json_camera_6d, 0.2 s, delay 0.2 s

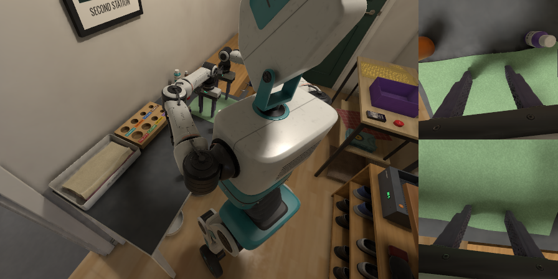R 75 -275 1179, -4 66 75, -88 -37 28, 63. L -14 -152 1065, -5 66 75, -88 -38 28, 62. Base. Camera 728, 5 -66 -75
{"right": {"position": [0.075, -0.275, 1.179], "rotation": [-0.464, 0.650, -0.602, -0.885, -0.373, 0.280], "gripper": 0.063}, "left": {"position": [-0.014, -0.152, 1.065], "rotation": [-0.471, 0.645, -0.602, -0.881, -0.383, 0.279], "gripper": 0.062}, "base": [0.000, 0.000, 0.000]}

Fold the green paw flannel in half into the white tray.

{"right": {"position": [0.074, -0.268, 1.187], "rotation": [-0.465, 0.650, -0.601, -0.884, -0.376, 0.277], "gripper": 0.063}, "left": {"position": [-0.014, -0.145, 1.073], "rotation": [-0.472, 0.646, -0.600, -0.880, -0.385, 0.278], "gripper": 0.062}, "base": [0.000, 0.000, 0.000]}
